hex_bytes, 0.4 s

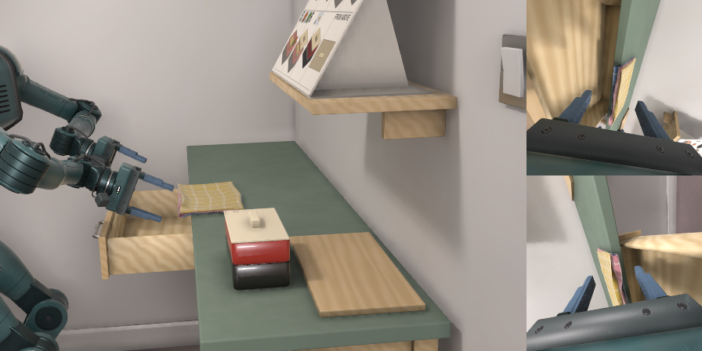R -249 453 1566, 91 41 10, -40 91 -5, 70. L -347 431 1763, 90 43 -9, 43 -90 -5, 78. Base. Camera 1281, -1 24 97, 100 2 0

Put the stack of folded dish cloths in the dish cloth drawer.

8008008008008008004538238BFAB07D39C57203CB800800800
